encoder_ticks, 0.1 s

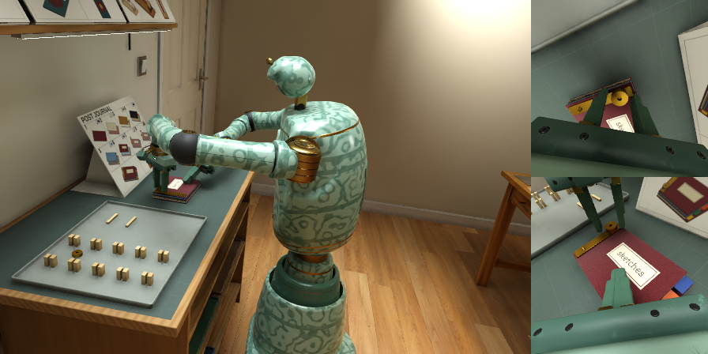R joints 83 50 -90 129 -155 43 30, 490 -45 38, 47 68 -56, 82 -57 0, 0. L joints 108 17 -98 82 -115 101 84, 556 55 47, 0 -1 -100, 77 -63 0, 37. Torso joints 223. Base. Camera 162 1331 632, 3 -93 -37, -99 -7 11
2991,2620,1027,3511,288,2539,2394,0,3278,2238,932,2982,737,3195,3007,37,223,0,0,2048

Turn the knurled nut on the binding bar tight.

2991,2615,1020,3503,293,2545,2390,0,3259,2241,961,2984,702,3220,3294,37,222,0,0,2048
